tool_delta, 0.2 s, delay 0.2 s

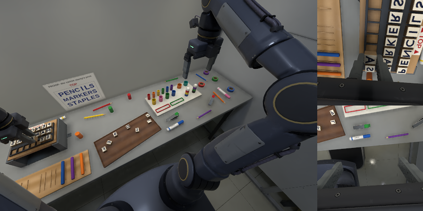R 157 271 413, 0 100 0, 89 0 46, 110. L -579 506 236, 1 100 0, -45 0 89, 23. Base. Camera 647, 0 76 65, 100 0 0

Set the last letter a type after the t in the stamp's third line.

R500500500 L506502504500501498477 B500500500
